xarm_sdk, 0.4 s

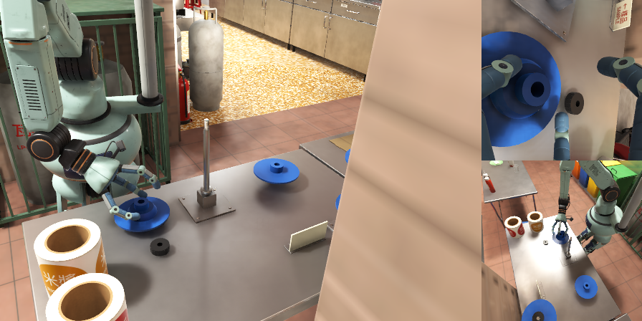R 350 147 80, 24 77 -59, 91 4 42, 86, tips 0 -54 147, 43 25 147, -43 25 147. Camera 1162 130 659, -82 27 -51, 29 96 4
arm.set_servo_cartesian([350.2, 146.7, 80.2, 144.5, -43.5, 118.7])
arm.set_gripper_position(514)
arm.move_thumb(0.0, -54.0, 146.9)
arm.move_index(43.0, 24.7, 146.7)
arm.move_middle(-42.7, 24.7, 146.7)

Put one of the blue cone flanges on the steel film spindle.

arm.set_servo_cartesian([360.6, 140.8, 80.1, 145.4, -43.7, 116.9])
arm.set_gripper_position(469)
arm.move_thumb(0.0, -48.8, 146.8)
arm.move_index(39.3, 23.1, 147.0)
arm.move_middle(-39.2, 22.9, 146.8)
